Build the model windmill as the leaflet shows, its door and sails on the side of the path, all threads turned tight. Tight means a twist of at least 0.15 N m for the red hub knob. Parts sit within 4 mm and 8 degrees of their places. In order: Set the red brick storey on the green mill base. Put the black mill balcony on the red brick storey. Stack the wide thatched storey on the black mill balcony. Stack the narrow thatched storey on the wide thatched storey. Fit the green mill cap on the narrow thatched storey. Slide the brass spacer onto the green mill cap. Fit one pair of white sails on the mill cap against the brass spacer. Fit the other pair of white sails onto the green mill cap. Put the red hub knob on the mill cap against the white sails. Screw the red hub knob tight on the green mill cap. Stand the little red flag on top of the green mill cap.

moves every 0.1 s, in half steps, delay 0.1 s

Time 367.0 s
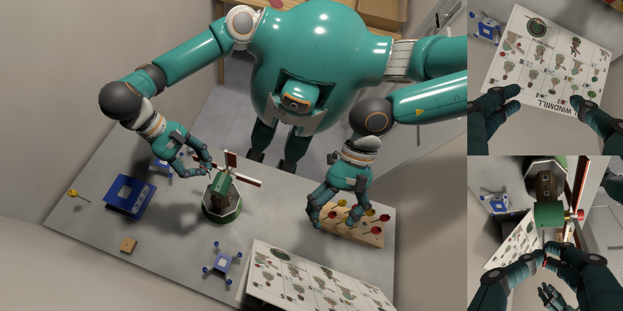C562 R486629308561576478534500594000t500492645i512508646m488504647e440630379 L558626279492579439599510499063t500541645i512460647m488460647e631550324

R510522496
hold
hold
R500500500
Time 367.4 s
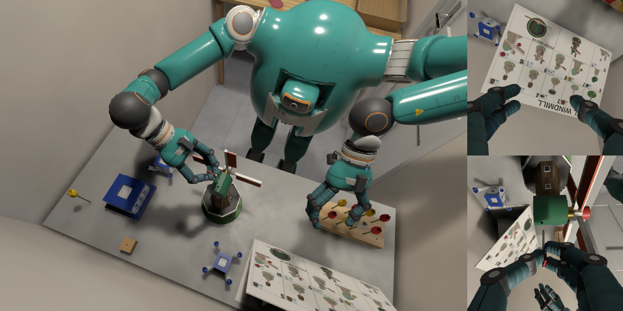C562 R488632307562576478534500594000t500492645i512508646m488504647e440632379 L558626279492579439599510499063t500541645i512460647m488460647e631550324

R500502500
R500508497497492500500
R502514496496484501500
R502516496497482500500
R502516496496482498500
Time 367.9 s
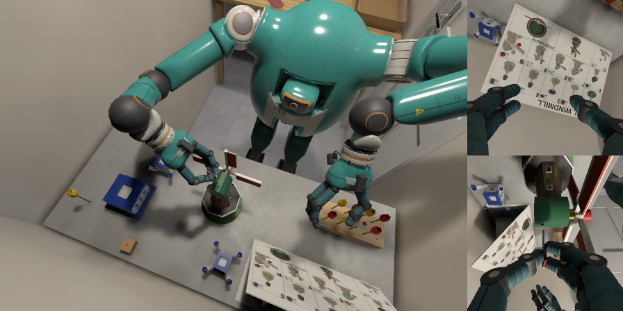C562 R488634307563575481526502596000t500492645i512508646m488504647e441633378 L558626279492579439599510499063t500541645i512460647m488460647e631550324

R500516497
R499516499499496501500
hold
R500502500500500500500
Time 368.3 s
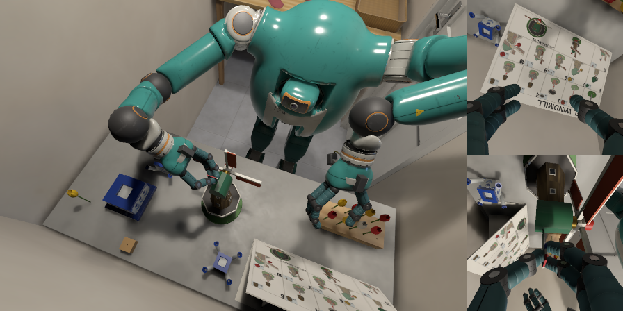C562 R488638306564575484520504598000t500492645i512508646m488504647e442634378 L558626279492579439599510499063t500541645i512460647m488460647e631550324

hold
hold
R500508500
R501516499
R501516499
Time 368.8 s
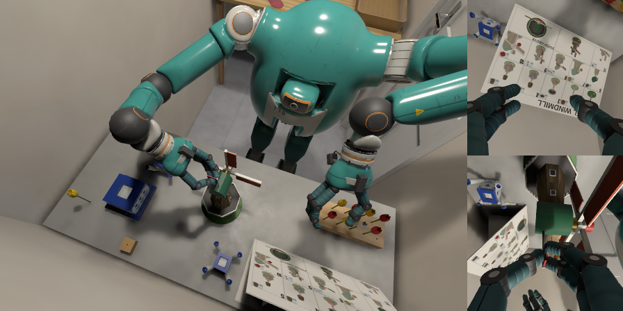C562 R488639306564575484520504598000t500492645i512508646m488505647e442635378 L558626279492579439599510499063t500541645i512460647m488460647e631550324

R500512500
R500508500
hold
hold
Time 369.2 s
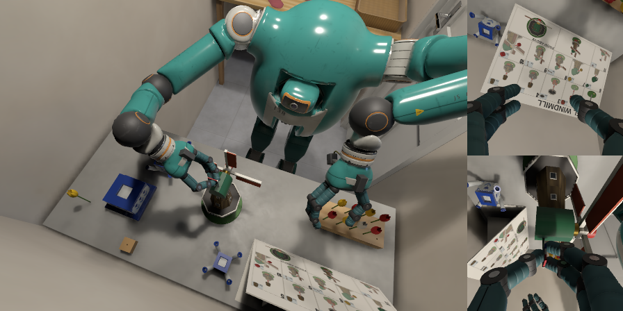C562 R488641306564575484520504598000t500492645i512508646m488505647e442636378 L558626279492579439599510499063t500541645i512460647m488460647e631550324

Rt500509496i500494498m500492497
Rt500503499i500498499m500497499
Rt500499500i500501500m500501500
Rt500498500i500502500m500502500
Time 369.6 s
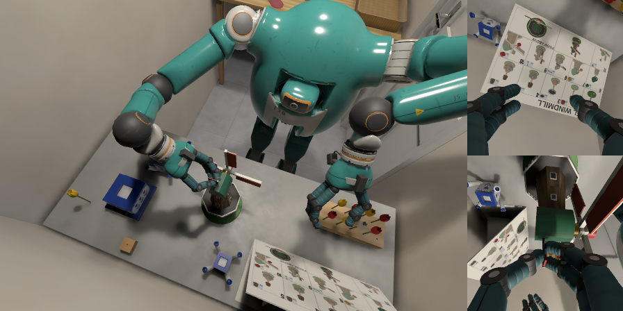C562 R488641306564575484520504598000t500491645i512508646m488505647e442636378 L558626279492579439599510499063t500541645i512460647m488460647e631550324

Rt500497500i500503500m500503500
Rt500496500i500504500m500504500
Rt500492500i500508500m500510499
Rt500494500i500506500
